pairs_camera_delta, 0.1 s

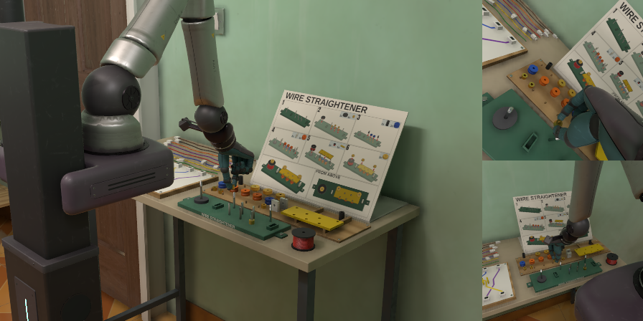R -24 60 1696, 0 95 30, 53 -26 81, 1, tips 15 35 125, 16 59 125, 7 43 69, -10 41 61, -21 40 56. Base. Camera 632, 0 -95 -30

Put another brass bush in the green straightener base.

position x=-5 y=+14 z=-56 rotation rx=-0.1 ry=+6.2 rz=+1.9 grip=-1 thumb thumb_x=+0 thumb_y=+5 thumb_z=-1 index index_x=+1 index_y=-4 index_z=-1 middle middle_x=+0 middle_y=+0 middle_z=+0 ring ring_x=+0 ring_y=+0 ring_z=+0 little little_x=+1 little_y=-1 little_z=+0
